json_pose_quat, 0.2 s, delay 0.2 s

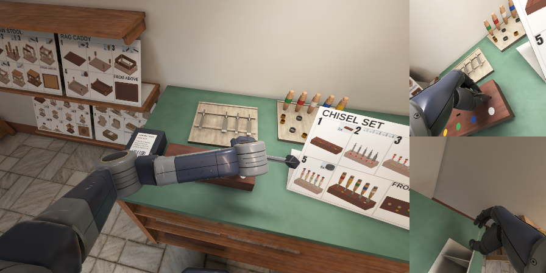R 484 -693 318, -1 -3 -100, -30 -95 3, 36, tips 15 21 124, 24 72 125, 6 72 125, -10 40 66, -21 39 59. L 477 -117 103, 7 -1 -100, -99 11 -7, 0, tips 17 -39 124, 18 -54 125, 6 -45 62, -10 -43 56, -22 -42 51. Base. Camera 112 1 650, 65 3 -76, 4 -100 0
{"right": {"position": [0.484, -0.693, 0.318], "rotation": [0.016, 0.988, -0.153, -0.004], "gripper": 0.036, "thumb": [0.015, 0.021, 0.124], "index": [0.024, 0.072, 0.125], "middle": [0.006, 0.072, 0.125], "ring": [-0.010, 0.040, 0.066], "little": [-0.021, 0.039, 0.059]}, "left": {"position": [0.477, -0.117, 0.103], "rotation": [0.023, -0.665, 0.746, -0.027], "gripper": 0.000, "thumb": [0.017, -0.039, 0.124], "index": [0.018, -0.054, 0.125], "middle": [0.006, -0.045, 0.062], "ring": [-0.010, -0.043, 0.056], "little": [-0.022, -0.042, 0.051]}, "base": [0.000, 0.000, 0.000]}

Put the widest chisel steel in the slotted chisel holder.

{"right": {"position": [0.483, -0.693, 0.318], "ring": [-0.010, 0.041, 0.065], "little": [-0.022, 0.039, 0.059]}, "left": {"position": [0.477, -0.117, 0.086], "thumb": [0.017, -0.040, 0.124], "index": [0.018, -0.053, 0.125], "little": [-0.021, -0.041, 0.051]}}
